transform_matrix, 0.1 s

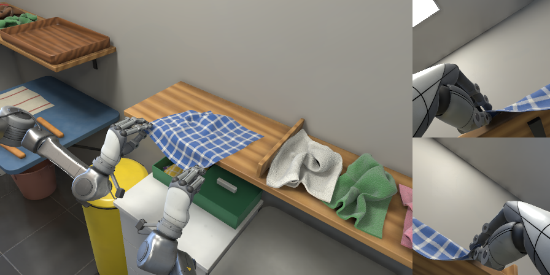R 631 -171 1063, 98 16 8, -8 -1 100, 0, tips 17 43 134, 27 51 135, 6 47 134, -12 47 60. L 638 50 1085, 100 0 8, 8 0 -100, 0, tips 17 -41 135, 26 -56 136, 7 -55 136, -11 -43 72. Base. Camera 162 -572 1637, 62 51 -60, 67 -74 7
right matrix: -0.164 -0.075 0.984 0.631 0.986 -0.015 0.164 -0.171 0.002 0.997 0.077 1.063; gripper: 0.000; thumb: 0.017 0.043 0.134; index: 0.027 0.051 0.135; middle: 0.006 0.047 0.134; ring: -0.012 0.047 0.060
left matrix: -0.004 0.081 0.997 0.638 -1.000 -0.001 -0.004 0.050 0.001 -0.997 0.081 1.085; gripper: 0.000; thumb: 0.017 -0.041 0.135; index: 0.026 -0.056 0.136; middle: 0.007 -0.055 0.136; ring: -0.011 -0.043 0.072
base: 0.000 0.000 0.000

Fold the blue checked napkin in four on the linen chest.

right thumb: 0.019 0.063 0.126; index: 0.023 0.042 0.131; middle: 0.005 0.041 0.130
left matrix: -0.004 0.062 0.998 0.639 -1.000 -0.002 -0.004 0.051 0.001 -0.998 0.062 1.086; thumb: 0.018 -0.046 0.135; index: 0.026 -0.051 0.135; middle: 0.007 -0.051 0.136
